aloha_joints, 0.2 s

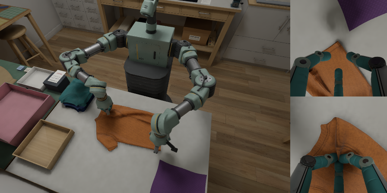R joints 93 34 -93 104 126 -107 3, 491 -148 33, 0 0 -100, -17 98 0, 0, tips 0 -10 143, 6 4 142, -4 3 141. L joints 103 27 -104 66 -110 106 4, 618 212 85, 0 0 -100, 100 0 0, 37, tips 0 27 147, 23 -13 147, -23 -13 147. Torso joints 257. Base. Camera 886 226 863, -56 -17 -81, -29 96 0
[1.793, 0.470, -1.812, 1.145, -1.920, 1.843, 0.062, 0.26, 0.000, 0.027, 0.147, 0.023, -0.013, 0.147, -0.023, -0.013, 0.147, 1.625, 0.600, -1.616, 1.810, 2.199, -1.868, 0.060, 0.00, 0.000, -0.010, 0.143, 0.006, 0.004, 0.142, -0.004, 0.003, 0.141, 0.257, 0.000, 0.000, 0.000]

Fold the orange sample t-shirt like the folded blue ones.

[1.793, 0.470, -1.812, 1.145, -1.920, 1.843, 0.062, 0.26, 0.000, 0.027, 0.147, 0.022, -0.013, 0.147, -0.023, -0.013, 0.147, 1.624, 0.591, -1.618, 1.813, 2.195, -1.864, 0.069, 0.15, 0.000, 0.012, 0.129, -0.019, -0.011, 0.120, 0.018, -0.011, 0.120, 0.257, 0.000, 0.000, 0.000]
